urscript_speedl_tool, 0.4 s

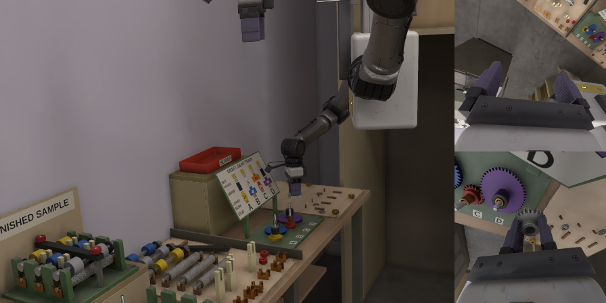R 222 648 1956, 0 100 0, -9 0 100, 30. L 60 26 1225, 0 100 0, 17 0 98, 94. Base. Camera 756, -2 23 97, 100 7 0

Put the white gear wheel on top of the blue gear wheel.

speedl(in_tool([0.135, -0.195, -0.029, 0.00, 0.00, 0.00]), a=5) # right
rq_move(255) # right
speedl(in_tool([0.000, 0.000, 0.000, 0.00, 0.00, 0.00]), a=5) # left
rq_move(0) # left
set_base([0.000, 0.000, 0.000])
